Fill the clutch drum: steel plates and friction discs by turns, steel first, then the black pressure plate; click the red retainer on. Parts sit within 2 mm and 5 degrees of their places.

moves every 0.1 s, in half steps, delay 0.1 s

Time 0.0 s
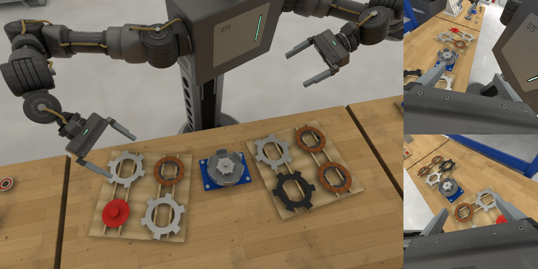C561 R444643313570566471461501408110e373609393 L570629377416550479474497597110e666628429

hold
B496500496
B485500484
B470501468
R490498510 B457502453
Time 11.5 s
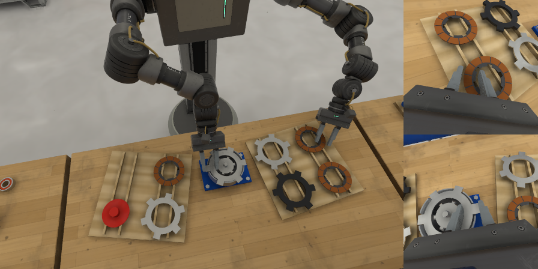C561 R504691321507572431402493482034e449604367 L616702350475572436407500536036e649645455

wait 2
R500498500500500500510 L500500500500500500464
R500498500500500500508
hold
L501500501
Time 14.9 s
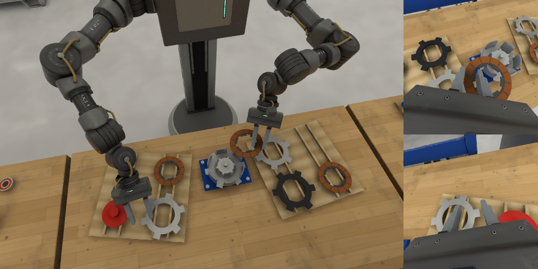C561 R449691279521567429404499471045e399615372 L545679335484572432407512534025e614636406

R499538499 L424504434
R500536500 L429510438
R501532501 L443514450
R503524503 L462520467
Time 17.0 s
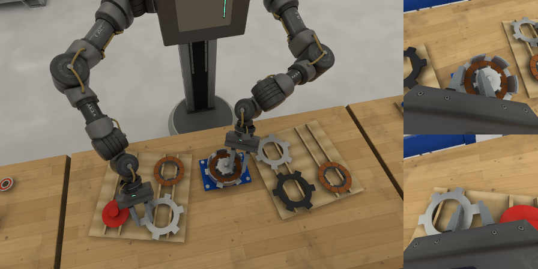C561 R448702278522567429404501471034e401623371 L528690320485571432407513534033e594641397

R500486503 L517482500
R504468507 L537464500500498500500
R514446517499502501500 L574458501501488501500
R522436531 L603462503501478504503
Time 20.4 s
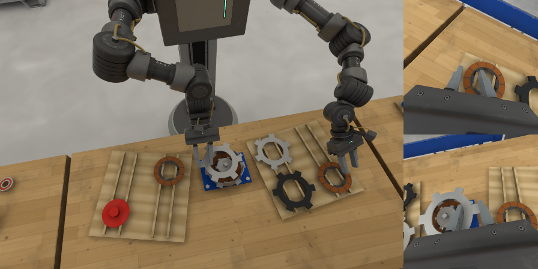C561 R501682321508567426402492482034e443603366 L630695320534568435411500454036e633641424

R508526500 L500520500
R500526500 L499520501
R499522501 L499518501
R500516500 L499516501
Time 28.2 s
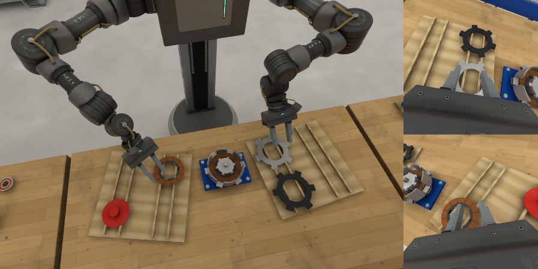C561 R458690316547572449427500432036e379611383 L573686344523572434406501467045e611615402

L542516523500482503500e501478501
L528516517e506490503
L514508509500498500500
hold
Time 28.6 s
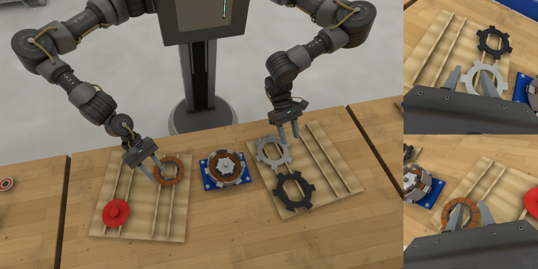C561 R458690316547572449427500432036e379611383 L580689348529572437410500457045e612610403

L500500500
hold
hold
L501522501e490500493
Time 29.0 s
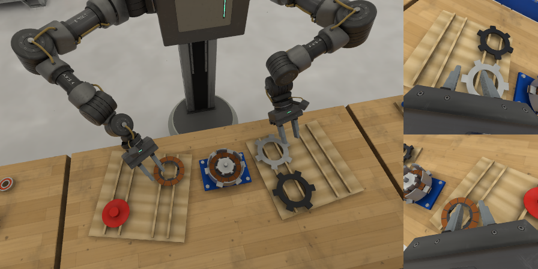C561 R458690316547572449427500432036e379611383 L580689348530572437410500457045e612610403

L500542503501498499500e482506490
L499554501e482520490
L497552500e490532493
L500540500e497528497
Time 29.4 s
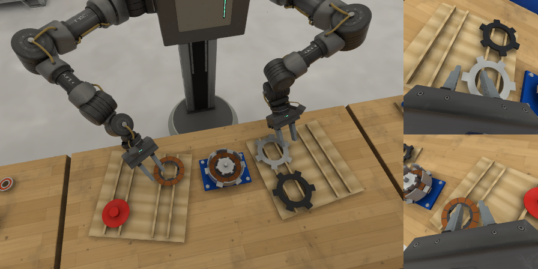C561 R458690316547572449427500432036e379611383 L580697348531572438410501456045e609611401

L501524501
L500512503
L500504503500500500492
L503500503
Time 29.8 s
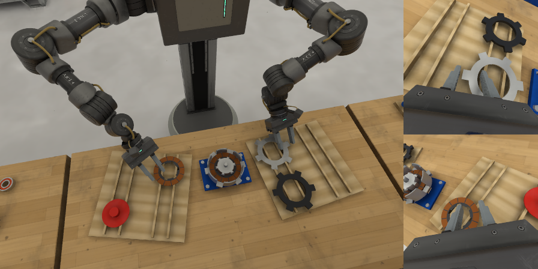C561 R458690316547572449427500432036e379611383 L580702348531572438410500456045e609615401

L506498503
hold
L504500501
L501502501
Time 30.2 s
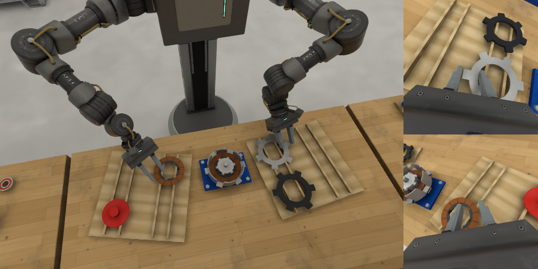C561 R458690316547572449427500432036e379611383 L581702349531572438410501456037e609615401

L501504501
hold
hold
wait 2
L500500500500500500462
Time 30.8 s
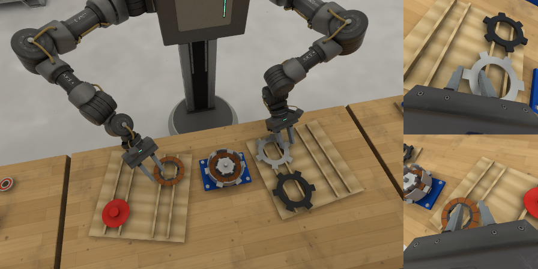C561 R458690316547572449427500432036e379611383 L581702349531572438410500456037e610616401

hold
hold
hold
L500496500
L497478500500502500500
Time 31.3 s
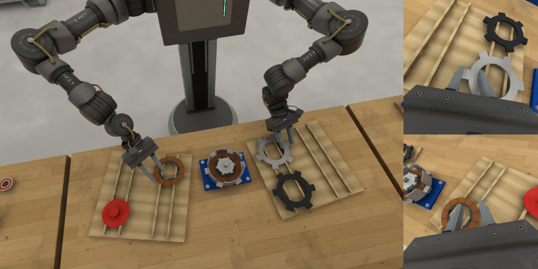C561 R458690316547572449427500432036e379611383 L581702349531572438410501456034e610616401

L490454498500504500500
L470430498500510497500e477428494
L450420501501516496500e458410488
L429424499501518496500e434402484
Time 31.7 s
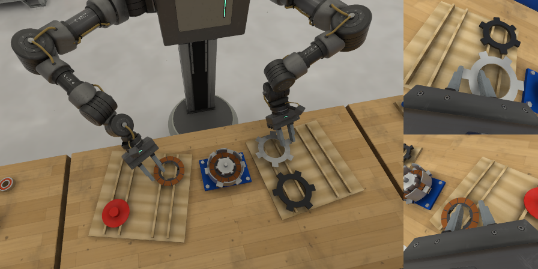C561 R459690316547572449427500432036e379611383 L579695348529572437409501459034e608609401

L415436499503518494500e424424482
L405452497503518494500e417444481
L402466497501520496500e408450483
L412480499500516497500e417460486
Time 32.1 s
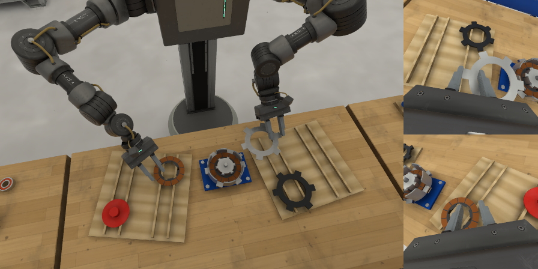C561 R458690316547572449427500432036e379611383 L564682348524572435404506471034e594594397

L428490501500514497500e434480489
L450496501
L469498500500504500500
L486500500
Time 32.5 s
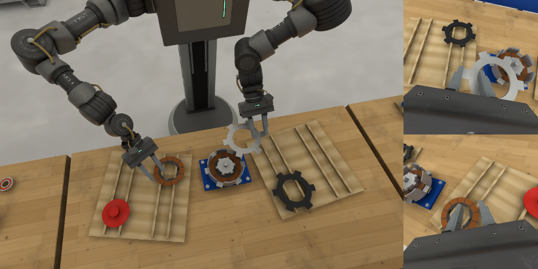C561 R458690316547572449427500432036e379611383 L549680348520572433402509480034e580588395

hold
hold
hold
R500508500 L486498477
